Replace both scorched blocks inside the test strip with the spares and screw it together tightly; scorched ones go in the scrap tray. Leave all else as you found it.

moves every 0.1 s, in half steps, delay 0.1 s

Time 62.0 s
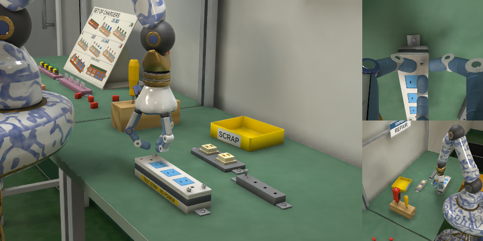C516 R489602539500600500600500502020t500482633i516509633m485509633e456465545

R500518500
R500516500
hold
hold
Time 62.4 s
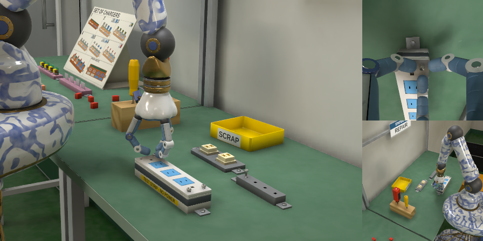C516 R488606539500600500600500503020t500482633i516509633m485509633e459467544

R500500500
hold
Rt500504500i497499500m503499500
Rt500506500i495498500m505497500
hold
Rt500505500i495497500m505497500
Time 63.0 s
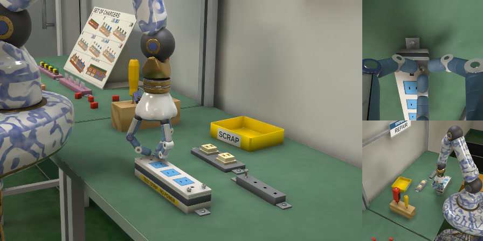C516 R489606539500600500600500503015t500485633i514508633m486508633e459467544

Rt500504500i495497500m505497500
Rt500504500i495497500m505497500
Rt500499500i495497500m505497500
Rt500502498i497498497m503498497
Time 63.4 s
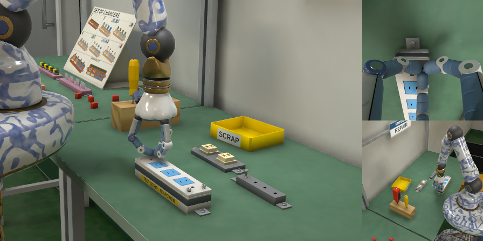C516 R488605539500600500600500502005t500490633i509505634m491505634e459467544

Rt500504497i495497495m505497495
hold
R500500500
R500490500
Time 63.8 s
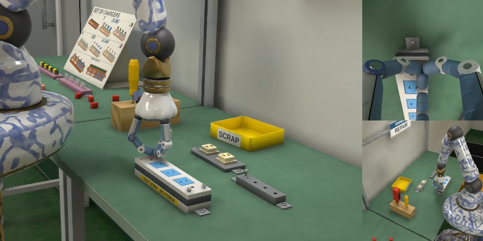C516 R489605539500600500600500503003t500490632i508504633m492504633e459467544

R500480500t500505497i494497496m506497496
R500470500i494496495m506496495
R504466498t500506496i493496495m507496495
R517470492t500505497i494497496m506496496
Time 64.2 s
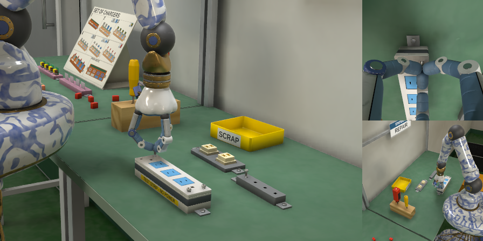C516 R489602539500600500600500502003t500490633i508504633m492504633e455465545

R536480482
R564494471
R584506462m506496495
R595512455
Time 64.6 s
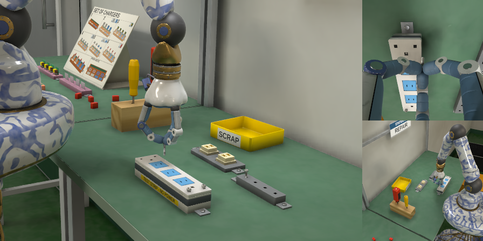C516 R496597536500600500600500503003t500490633i508505633m492504633e455465543

R601512454
R605512451t500506496i493496495m507495494
R602512452501500498500t500506495i492495494m508495493
R593510456t500507495
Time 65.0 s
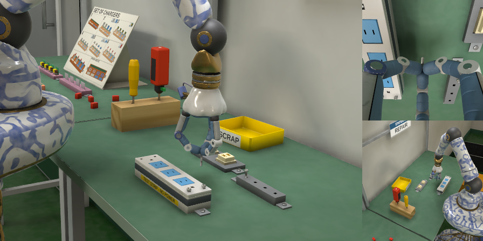C516 R517600526499600500600501503003t500490633i508505633m492504633e467474539

R580508462
R563506470m508494493
R546504479
R525502490
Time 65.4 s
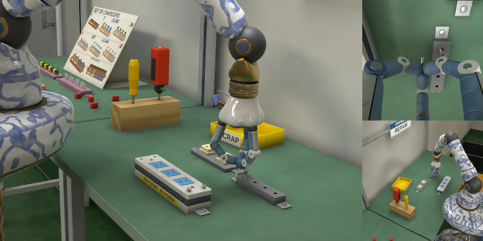C516 R534601517499600500600501503003t500490633i508505633m492504633e476484535

R509500496
hold
hold
R515500509
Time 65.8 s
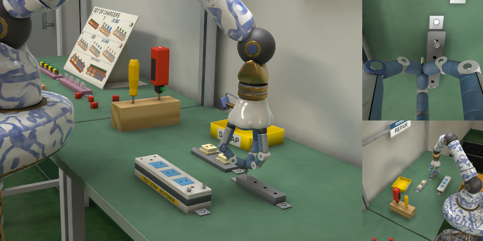C516 R537602516500600500600500503003t500490633i508505633m492504633e478486534

R529502518
R527508514
R517510503
R507506500
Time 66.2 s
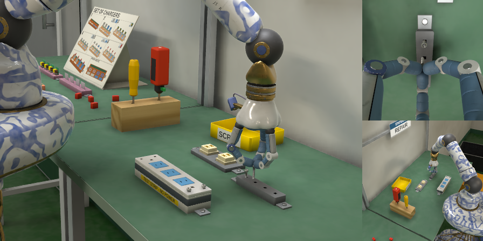C516 R542603518500600500600500503003t500490633i508505633m492504633e480489535

hold
hold
hold
R500502500
hold
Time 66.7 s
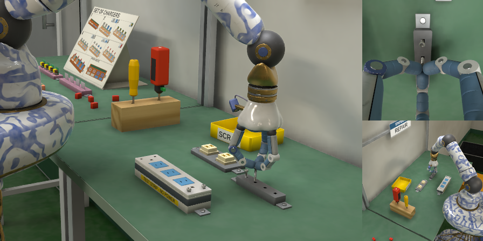C516 R542603518500600500600500503003t500490633i508505633m492504633e480490535

R501504498
hold
R501502498
R501502498
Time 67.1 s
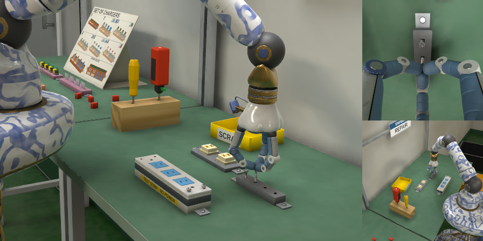C516 R543604518500600500600500503003t500490633i508505633m492504633e481491535

R500504500
R499506502
hold
hold
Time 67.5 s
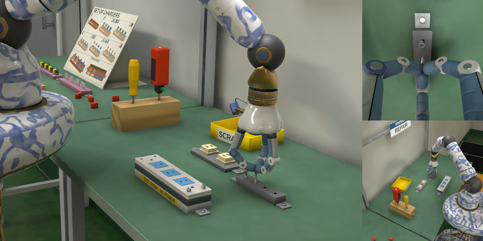C516 R543605518500600500600500503003t500490633i508505633m492504633e481492535

hold
R500508500t500507494i493495495
R500516500
hold
R500504500
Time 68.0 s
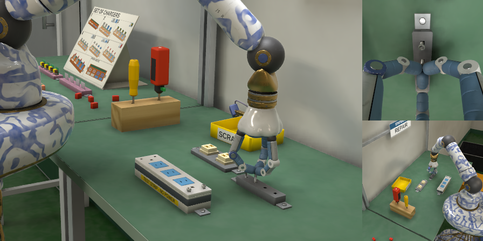C516 R543607518500600500600500503003t500490633i508504633m492504633e482493535

hold
hold
Rt500506496i495496496m506495495
Rt500502499i498499499m502498499
Rt500499500i501500500m499500500
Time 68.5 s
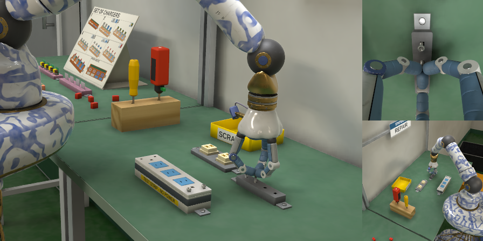C516 R543607518500600500600500503003t500490633i508504633m492504633e482493535

Rt500498500i501501500m499501500
Rt500497500i502501500m498501500
Rt500495500i505503500m495503500
Rt500494500i507504500m493504500
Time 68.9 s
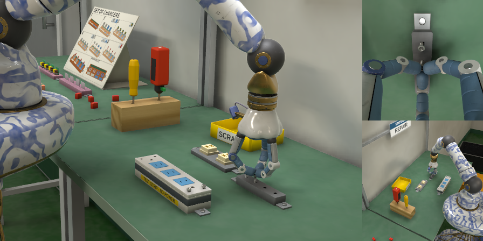C516 R543607518500600500600500503006t500488633i509505633m491505633e482493535

hold
hold
hold
R500498500
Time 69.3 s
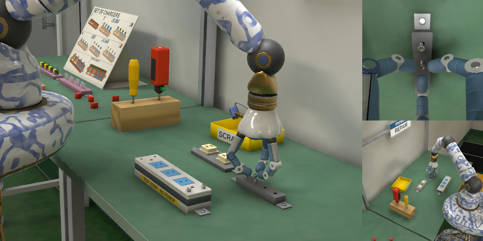C516 R543607518500600500600500503019t500483633i515509633m485508633e482493535

R500488500
R497478498
R482480487
R467488473
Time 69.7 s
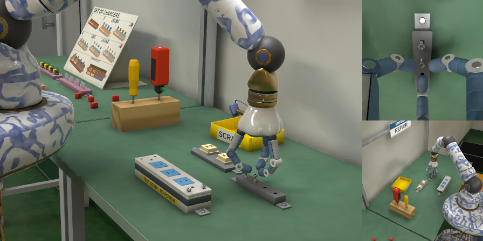C516 R542605518500600500600500503020t500482633i516509633m484509633e481492535

R451492461
R439492454
R430492446
R427492444
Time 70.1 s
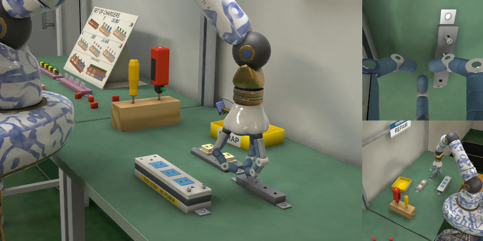C516 R533603510500600500600500502020t500482633i516509633m484509633e476485531

R432492449
R443494458
R459500468
R470502477
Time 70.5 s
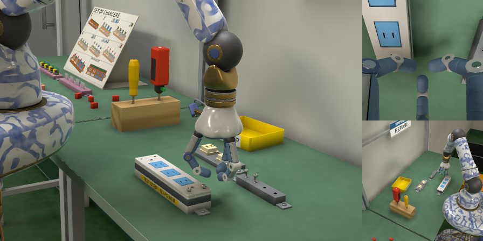C516 R519602500500600500600500503020t500482633i516509633m484509633e470478524

R484502488
hold
hold
hold
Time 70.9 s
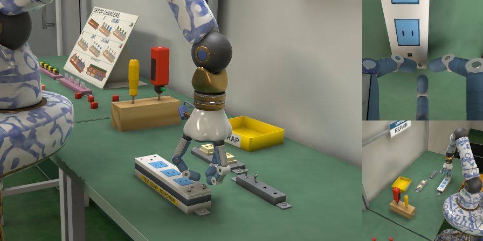C516 R515602496500600500600500503020t500482633i516509633m484509633e469477522

R498506496
R496512495
R498516496
R498514499
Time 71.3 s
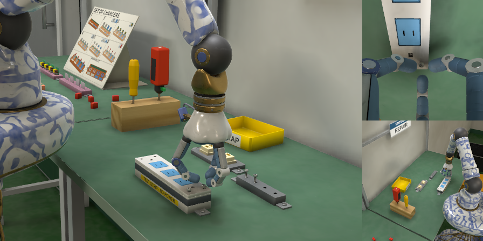C516 R514603496500600500600500503020t500482633i516509633m484509633e469478522

R500508500
hold
R500500500
hold
Rt500503500i497499500m503499500
Rt500505500i495497500m505497500
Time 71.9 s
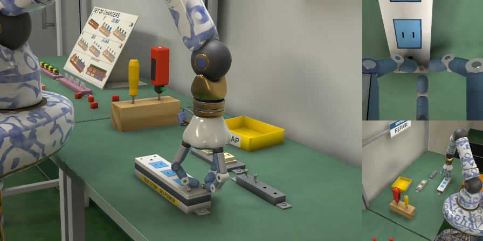C516 R514605496500600500600500503020t500482633i516509633m484509633e470479521

Rt500505500
Rt500505500i495497500m505497500
Rt500504500i495497500m505497500
Rt500504500i495497500m505497500
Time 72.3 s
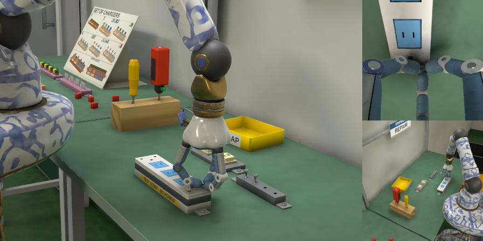C516 R514605496500600500600500503009t500488633i511506633m489506633e470479521

Rt500499500i497499500m505497500
Rt500501499i497499498m502499498
Rt500504497i494497495m505497495
hold
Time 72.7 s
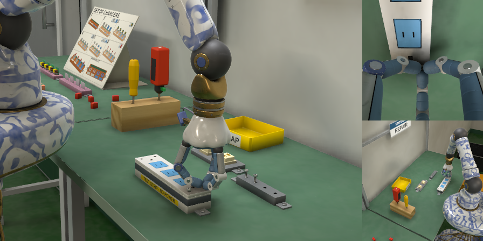C516 R514605496500600500600500503004t500489633i509505634m492504634e470479521

R500500500i495497496m504498497
R500492500m505498497
R500484500i494496496m506497496
R500474500t500505497i494496495m506497495
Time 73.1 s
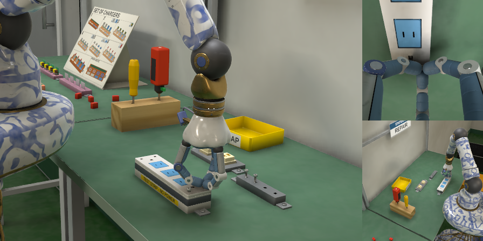C516 R514605496500600500600500503003t500490633i508505633m492504633e470479521

R502470501m506496495
R510468503
R518474509
R538486518
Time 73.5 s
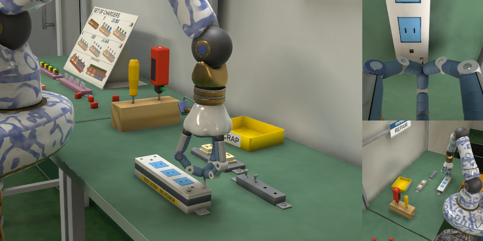C516 R515599496500600500600500502003t500490633i508504633m492504633e467475523

R558500528
R574508536
R581510540
R578508538
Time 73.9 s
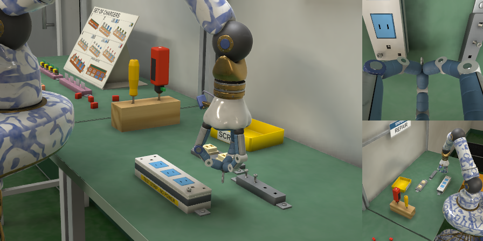C516 R526598501500600500600500503003t500490633i508504633m492504633e472480526

R565508532t500506495i493496494m507495494
R545514523t500507495i492495493m508495493
R527520514t500506496i493496495m507495495
R511514505t500505496i494496495m506496495
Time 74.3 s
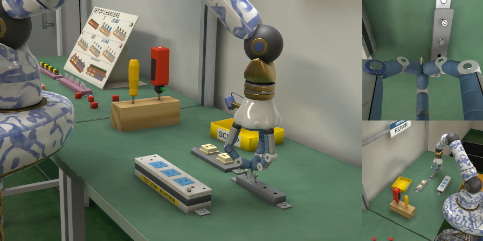C516 R540600508499600500600501503003t500490633i508504633m492504633e479488530

Ri494496496
hold
hold
R517500510
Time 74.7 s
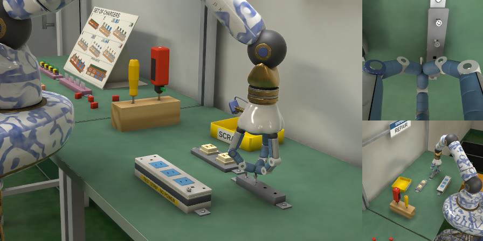C516 R541602509500600500600500503003t500490633i508504633m492504633e480490530

R531502519
R531506514
R518508504
R507506500
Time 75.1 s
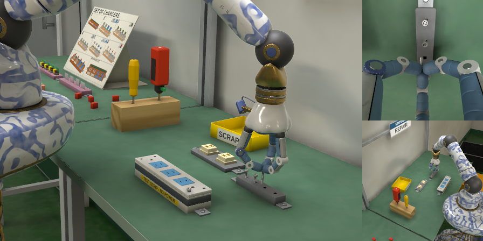C516 R546602511500600500600500503003t500490633i508504633m492504633e482493531

hold
hold
hold
R502500501
R502502501
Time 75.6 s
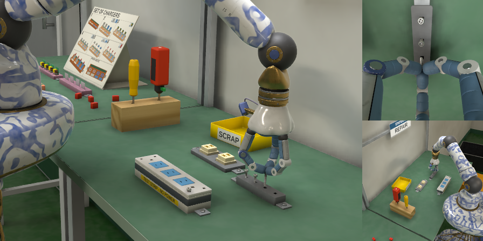C516 R547603511500600500600500503003t500490633i508504633m492504633e483494531

R500504500
R501504498
R501504498
hold
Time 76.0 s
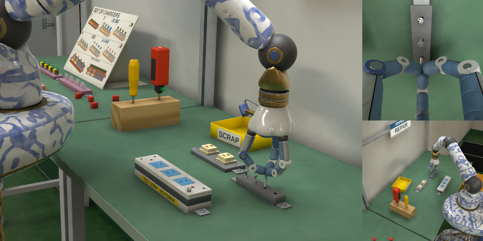C516 R547604511500600500600500503003t500490633i508504633m492504633e483495531

R500504500
R500504500m505495495
R500504500
hold
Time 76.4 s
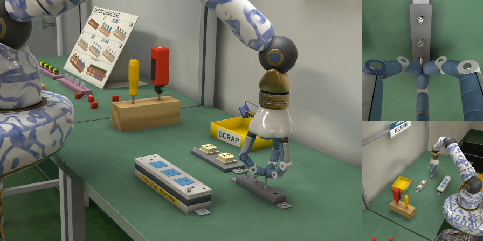C516 R547605511500600500600500503003t500490633i508504633m492504633e483496531

hold
hold
R498508499
R497514498
R498512499
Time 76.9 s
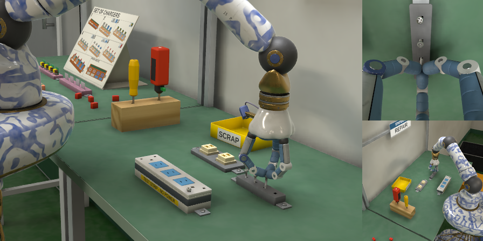C516 R547606511500600500600500503003t500489633i508504633m492504633e483496531

hold
hold
hold
Rt500503498i497498498m503498498
Rt500501500i499500500m501500500
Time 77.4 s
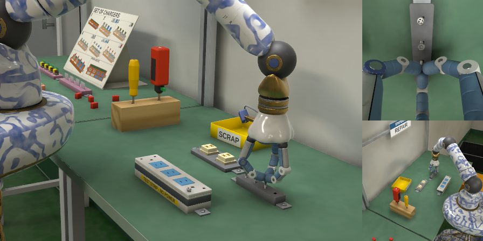C516 R547607511500600500600500503003t500489633i508504633m492504633e484497530

Rt500499500i501501500m499500500
Rt500498500i502501500m498501500
Rt500497500i503501500m497501500
Rt500493500i507504500m493504500
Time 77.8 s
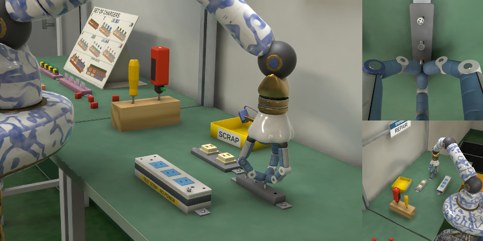C516 R547607511500600500600500503005t500488633i509505633m491504633e484497530

Rm494504500
hold
hold
Rm499501500
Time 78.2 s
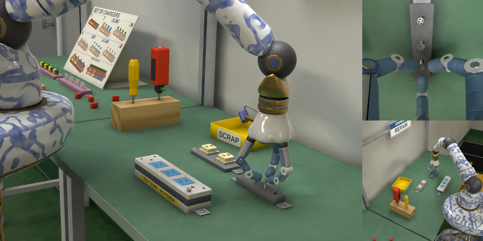C516 R547607511500600500600500503019t500482633i515508633m485508633e484497530

R497494501
R496480500
R482476491
R460486481
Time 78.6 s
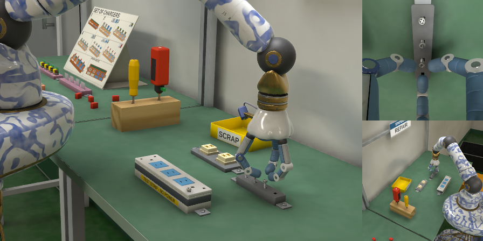C516 R546605511500600500600500503020t500482633i516509633m485509633e483495530

R438492467
R419494460
R406492454
R401492451
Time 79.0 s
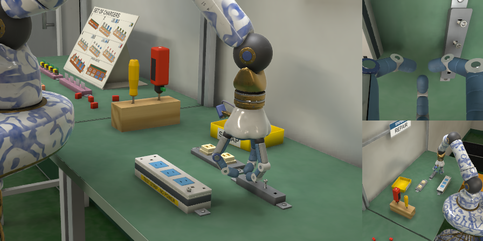C516 R532603504501600500600499503020t500482633i516509633m485509633e477487527

R403492452
R412492456
R430496465
R450500474
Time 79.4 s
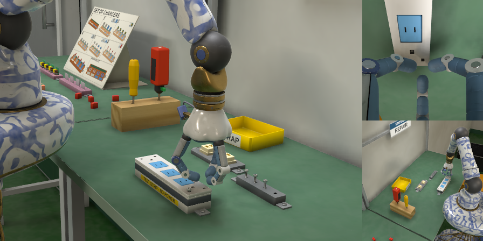C516 R512602494501600500600499503020t500482633i516509633m485509633e468477521

R469502486
R487502494
hold
hold
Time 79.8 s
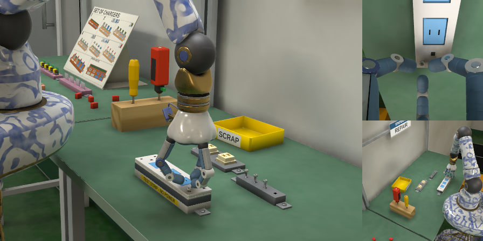C516 R507602491500600500600500503020t500482633i516509633m485509633e465475518

hold
R498506499
R498512499
R500516500
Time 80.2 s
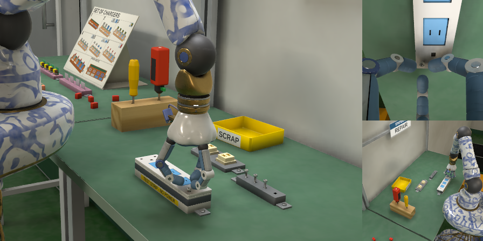C516 R507603491500600500600500503020t500482633i516509633m485509633e466475518

R500514500
R500508500
hold
R500500500
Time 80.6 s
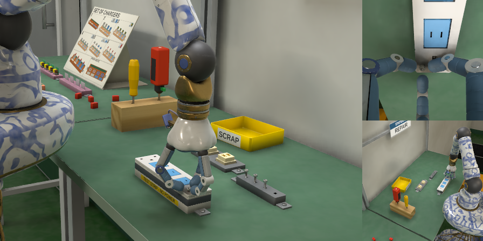C516 R507605491500600500600500503020t500482633i516509633m485509633e467477518

hold
Rt500503500i497499500m503499500
Rt500505500i495498500m505497500
Rt500505500i495497500
Rt500505500i495497500m505497500
Rt500504500i495497500m505497500
Rt500505500i495497500m505497500
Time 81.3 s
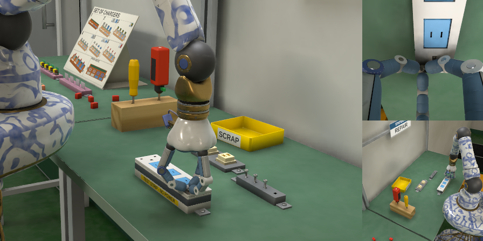C516 R507605491500600500600500503009t500487633i511506633m489506633e467477518

Rt500500499i499500499m505497500
Rt500501499i497498498m502499499
Rt500504497i494496495m505497495
Rt500504498
